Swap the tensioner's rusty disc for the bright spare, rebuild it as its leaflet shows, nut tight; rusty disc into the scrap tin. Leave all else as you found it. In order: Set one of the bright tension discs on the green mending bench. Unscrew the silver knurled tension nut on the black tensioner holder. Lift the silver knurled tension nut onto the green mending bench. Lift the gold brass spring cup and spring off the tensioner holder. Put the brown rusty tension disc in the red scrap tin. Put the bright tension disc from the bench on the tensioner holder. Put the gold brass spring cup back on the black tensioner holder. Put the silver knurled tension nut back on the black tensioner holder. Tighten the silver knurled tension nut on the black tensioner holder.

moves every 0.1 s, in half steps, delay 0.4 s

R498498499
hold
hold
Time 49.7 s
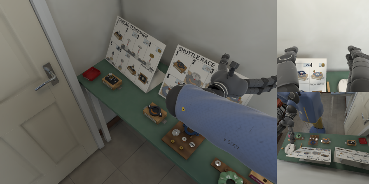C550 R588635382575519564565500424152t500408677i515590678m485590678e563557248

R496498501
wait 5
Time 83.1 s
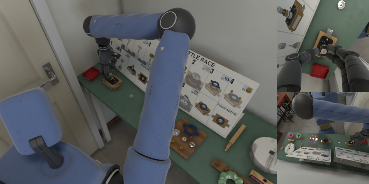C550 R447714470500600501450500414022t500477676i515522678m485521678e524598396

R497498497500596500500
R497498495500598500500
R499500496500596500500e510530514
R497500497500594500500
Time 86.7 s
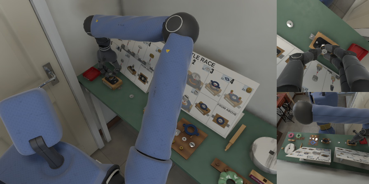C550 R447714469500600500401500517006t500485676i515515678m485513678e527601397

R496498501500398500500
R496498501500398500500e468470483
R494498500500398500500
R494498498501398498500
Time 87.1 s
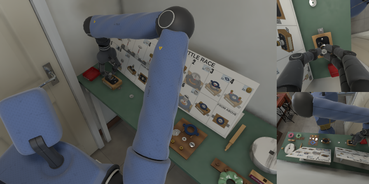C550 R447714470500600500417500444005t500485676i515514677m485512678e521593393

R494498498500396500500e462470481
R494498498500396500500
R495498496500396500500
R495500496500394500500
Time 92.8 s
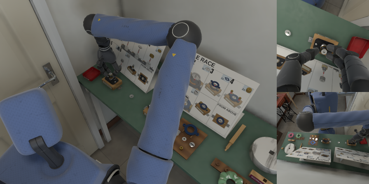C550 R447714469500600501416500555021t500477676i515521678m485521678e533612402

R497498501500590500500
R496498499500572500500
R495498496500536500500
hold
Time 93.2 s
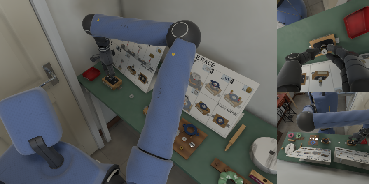C550 R447714468500600500468500595021t500477676i515521678m485521678e532612403

hold
R498500499
hold
hold
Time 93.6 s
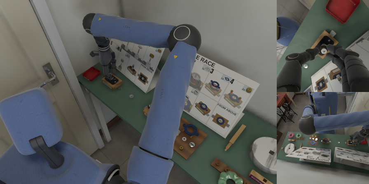C550 R446714468500600500518500598021t500477676i515521678m485521678e533617405

hold
R498500499
hold
hold
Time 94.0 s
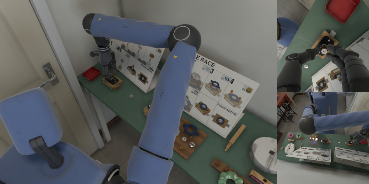C550 R446714468500600500518500598021t500477676i515521678m485521678e533617405

hold
R496496499500498500500t500504500i500496500m500495500e497488495
R496496499502496501500e493476489
R497496497500496500500t500504500i500496500e493476489
R499496497500494500500t500504500i500496500m500495500e494484494
R497496501500492500500t500504500i500496500m500495500e500498500
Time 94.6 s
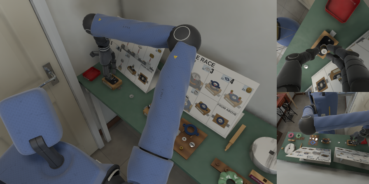C550 R446714468500600500518500598021t500477676i515521678m485521678e533617405

R498500499500490500500t500504500i500495500m500495500e504514506
R498500499500480500500t500504500i500501500m500499500
R501498498500466500500t500501499i500499499m500499499
R501498498501440498500t500503498i500496498m500497498
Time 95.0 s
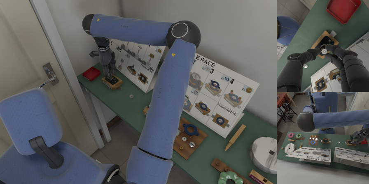C550 R446714468500600500514500599012t500482676i515517678m485516678e532612402

R500498500501414498500t500506497i500493498m500495498e492478491
R500498500500404500500i500492498
R500496500500404500500e489474488
R499498502498402499500t500506498i500495498
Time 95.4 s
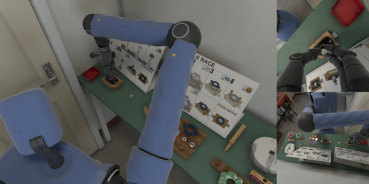C550 R446714468500600500498500600008t500485677i515517678m485514678e532612402

R499498502501402498500e483472488
R499498502500404500500
R497498501500404500500e481470486
R497498501500402500500
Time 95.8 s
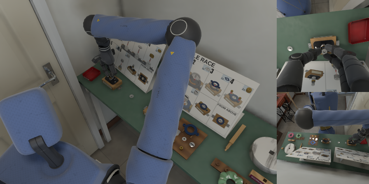C550 R447714469500600500435500576006t500485676i515515678m485512677e530607400

R496496501501404498500
R496498501501404498500e473472487
R496498501500402500500m500495498
R496498501500398500500e471470485
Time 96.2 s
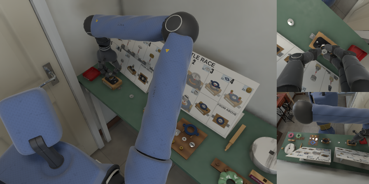C550 R447714469500600500401500512005t500485676i515515678m485512677e527600397

R496498501500396500500
R494498500501400498500
R494498500500400500500e464470482
R494498498500398500500
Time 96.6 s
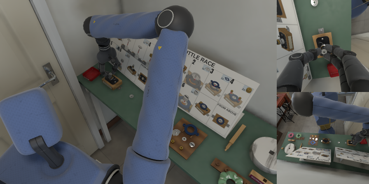C550 R447714470500600500419500441005t500485676i515514677m485512677e521593393

R495498496500396500500
R495498496500394500500e462470481
R495498496500394500500
R495498496500394500500
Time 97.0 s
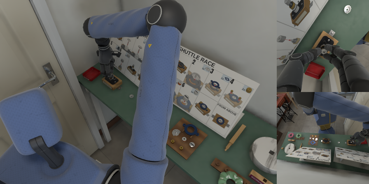C550 R446714470500600500484500401005t500485676i515514678m485511677e514585389

R496498494500392500500e457474478
R497498495500392500500
R497498495500394500500
R497500495500394500500e452478478
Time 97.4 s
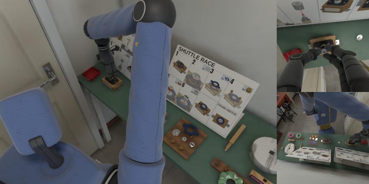C550 R446714470500600500559500420005t500485676i515514678m485511677e505578384

R499498496500392500500
R499498496500392500500
R501500496500400500500
R501498498500412500500e489498496
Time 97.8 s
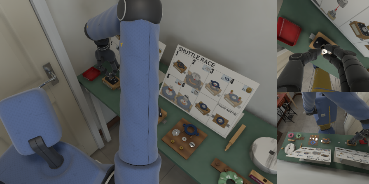C550 R445714469500600500599500488005t500485676i515514678m485511677e495572379

R501498498500418500500e505504504
R503500499500416500500e513506506
R501498498500416500500e503504505
R500498500500438500500e501504504
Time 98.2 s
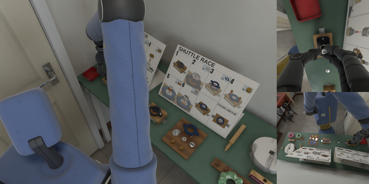C550 R446714469500600500578500563005t500485676i515515678m485511677e483567374

R498500499500470500500
hold
hold
R498498499m500496499
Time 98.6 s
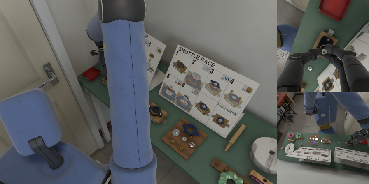C550 R446714468500600500525500597005t500485676i515514678m485511677e484567373

R498498499501504498500t500503498i500498499m500500499
R496498499501510498500t500497500i500503500m500506501
R496498499500514500500t500493501i500507501m500510501
R498498499500524500500t500492501i500507501m500510501
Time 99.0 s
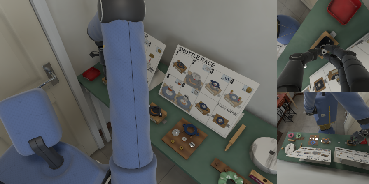C550 R446714468500600500512500599005t500485676i515514677m485511677e484567373

R498498499500538500500m500507501
R496498501500566500500t500498500m500502500
R496498501502594501500
R496498501502604501500
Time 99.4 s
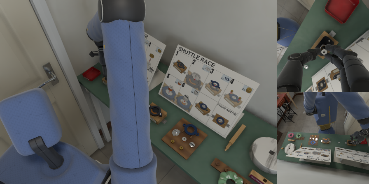C550 R446714468500600500521500598015t500481676i515518678m485518678e485568373

R496498499500608500500
R496498501500606500500
R497498501500606500500
R497498501500606500500
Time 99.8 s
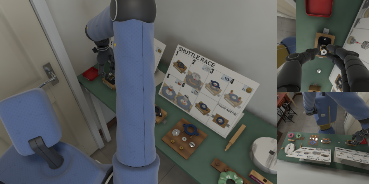C550 R446714469500600501570499571022t500477677i515522678m485522678e492570376

R497498501500606500500e537532529
R499498504502606501500
R499498502500606500500
R500500500500606500500
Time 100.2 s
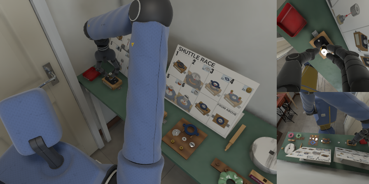C550 R445714469500600500600500508022t500477677i515522678m485522678e503577382

R499500502500604500500e526536525
R500498500500602500500
R500498500501600498500
R503498499500602500500
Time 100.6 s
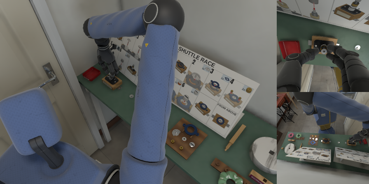C550 R446713470499600500567501426022t500477677i515522678m485522678e513584388

R501498498500602500500e522536522
R501498498500600500500
R499498497500598500500
R501500496498598499500e517536520
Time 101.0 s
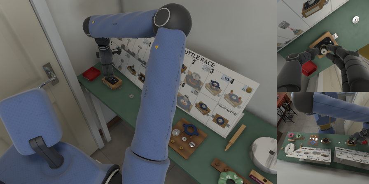C550 R446714470500600501496501400022t500477677i515522678m485522678e519591392

R501500496498598499500
R499498497500598500500
R499498496500596500500e513530517
R499498496500596500500
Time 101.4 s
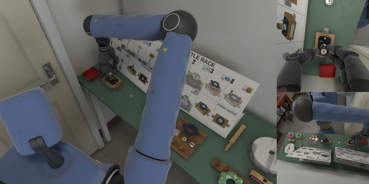C550 R447713470500600501428500431022t500477677i515522678m485522678e526599396

R496498494500598500500
R497500497500596500500e508530515
R497500497500592500500
R495498496500588500500e503522511
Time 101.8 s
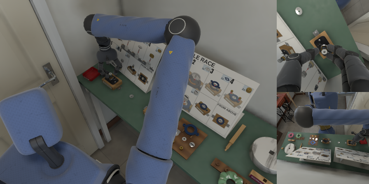C550 R447713470500600500400500498022t500477677i515522678m485522678e530606399

R497498497500586500500e494496500
R495498496500584500500e494494498
R495496496500586500500
R496500499500590500500e506526513
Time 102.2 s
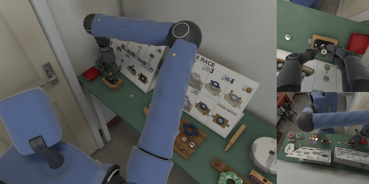C550 R447714469500600500423500564022t500477677i515522678m485522678e532612402

R496500501500594500500
R496498499500566500500
R496498499500528500500
hold
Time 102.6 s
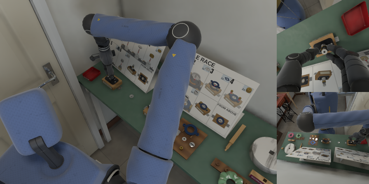C550 R447713468500600500478500598022t500477677i515522678m485522678e532613403

hold
hold
R497498497500498500500t500502500i500498500m500499500e495490496
R497496497500496500500t500505500i500494500m500495500e492480491
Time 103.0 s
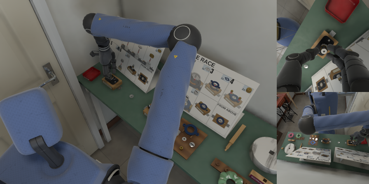C550 R446714469500600500518500598022t500477677i515522678m485522678e533616404

R497496497502494501500t500505500e492478491
R498498499502494501500t500505500i500494500m500495500e494482492
R500498500500494500500t500505500i500498500m500495500e498498499
R500498500500490500500t500505500i500499499m500495500e502514507
R498498499500480500500t500505500m500495500e503510505
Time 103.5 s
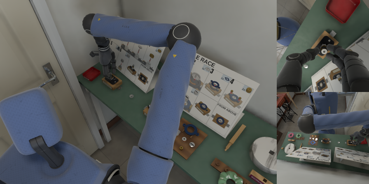C550 R446714468500600500516500599019t500479677i515520678m485520678e532614403

R498498499500466500500t500500499m500495500
R500498500501438498500m500494500
R500498500501414498500t500499499m500494499
R500498500500404500500t500505499i500498499m500499499e489474488
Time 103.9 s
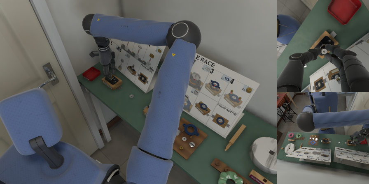C550 R446713468500600500510500599009t500484677i515517679m485515678e532612402

R498498499498402499500t500508498i500495499m500497498
R498498499501402498500t500510497i500494498m500496497
R497498501500402500500t500508497m500494497e485472487
R496498499498402499500i500494498
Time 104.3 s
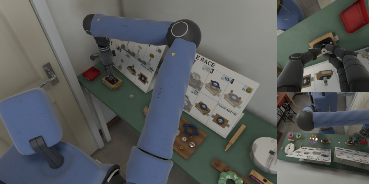C550 R447713469500600501467500594007t500484676i515517678m485510679e531610401

R496498499500402500500m500495498
R496498501500400500500m500496498e479470487
R496496499501402498500
R494498498501400498500
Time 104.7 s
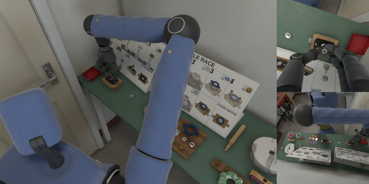C550 R448714469500600500411500546004t500487676i515516678m485510677e528603398

R494498498500398500500e473470485
R494498498498398499500
R495498496500398500500
R495498496500396500500e469468479
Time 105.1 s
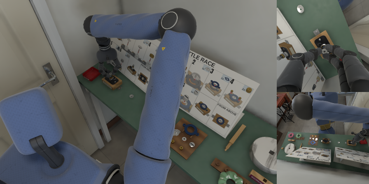C550 R447713470500600500403500474004t500486676i515516678m485510677e524596395

R497498497500396500500
R495498496501398498500
R497498497501398498500e462470481
R497498497500396500500
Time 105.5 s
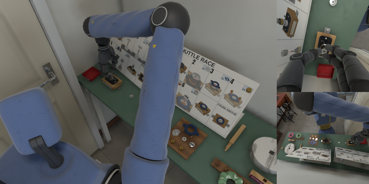C550 R446713471500600500449500414004t500486676i515515678m485509677e518589391

R497498495500398500500e461472479
R499498496500394500500
R499498496500392500500
R499498496500392500500
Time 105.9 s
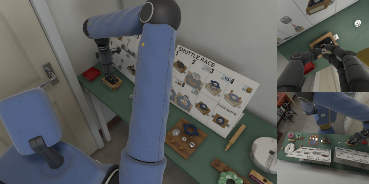C550 R446713470500600500526500403004t500486676i515515678m485509677e509581386

R499498497501392498500t500508497m500497500e447474477
R499500497501390498500
R501498498500390500500
R501500498500392500500
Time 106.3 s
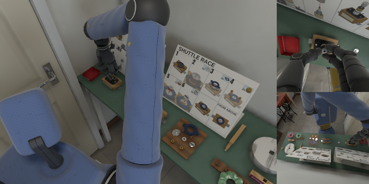C550 R445713470500600500582500443003t500486676i515516678m485509677e500575381

R501500498500400500500
R500498500500408500500e488500498
R500500500500414500500e504504506
R500500500500416500500e508504507
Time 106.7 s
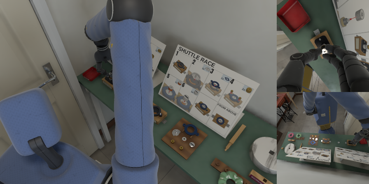C550 R445713469500600500595500532003t500487676i515516678m485509678e489569376

R499500502500418500500e501504504
R497500501500432500500e499504504
R496498501500464500500
R496500501
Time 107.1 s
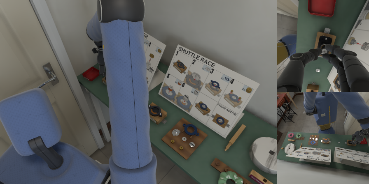C550 R446713468500600500551500586003t500487676i515516678m485509678e484567373

hold
hold
R494496500500502500500t500505498i500497498m500499499
R494494500500506500500t500501500i500499500m500499500
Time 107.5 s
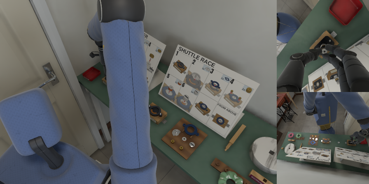C550 R447713468500600500507500600003t500486676i515516678m485509678e484567373

R494494500500510500500t500499500i500501500m500501500
R494494500500514500500t500497500i500503500m500502500
R494496500502524501500t500496500i500504500m500504500
R494496500502538501500t500493500i500508500m500511500
R494496500500568500500i500505500m500512499
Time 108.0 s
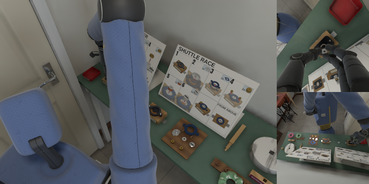C550 R447713468500600500509500600005t500486677i515516678m485510678e484567373

R494498500500596500500i500501500m500511499
R496498501500608500500m500504500
R496498501500608500500m500500501
R496498501500608500500
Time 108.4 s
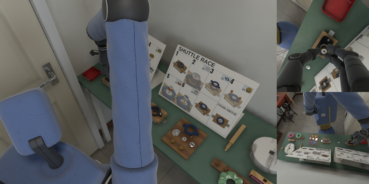C550 R446712468500600500532500595017t500480677i515522678m485517678e487568374

R497498501500608500500m500498500
R497498501501608498500
R497500501501608498500e533532527
R499498504500606500500
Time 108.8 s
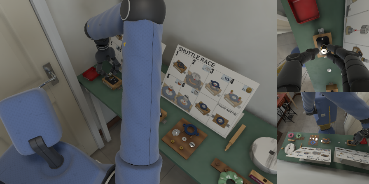C550 R445713469500600500591500542022t500477677i515522678m485523678e498573379

R499498504500604500500
R500500500500602500500e529536526
R500498500500604500500
R500498500500604500500
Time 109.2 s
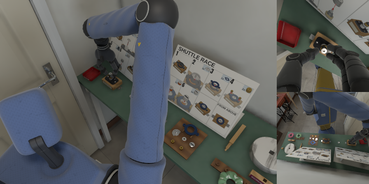C550 R445713470500600500593500462022t500477677i515522678m485522678e508579384

R500498500501602498500
R502498501501602498500e522534522
R501498498500600500500
R501500498500598500500
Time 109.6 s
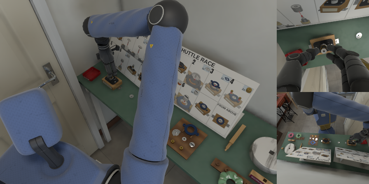C550 R446712470500600500547500412022t500477677i515522678m485522678e516587389

R501500498500598500500e519534521
R501498498500598500500
R499498496500598500500
R499500496500598500500e515534518
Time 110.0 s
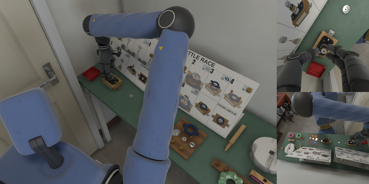C550 R447712470500600500463500407022t500477677i515522678m485522678e523594394

R499498496500596500500
R497498495500594500500
R497498497500560500500
R498498499498522499500
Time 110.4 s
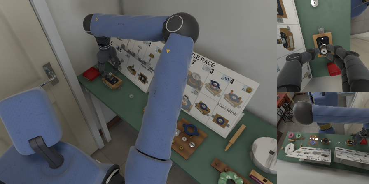C550 R447713470500600501410500457022t500477677i515522678m485522678e528602398

hold
hold
R498500499500496500500t500504500i500497500m500497500e493488496
Rt500506500i500495500m500495500e490480491
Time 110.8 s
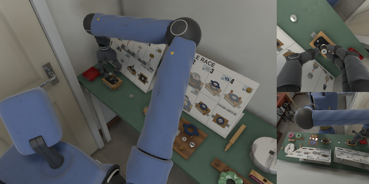C550 R447713469500600500401500510022t500477677i515522678m485522678e531608400

R497496497502496501500t500506500m500495500
R496498499501494498500t500506500i500495500m500495500
R498498499500492500500t500506500i500495500m500495500
R496498499500490500500t500503500i500495500m500495500
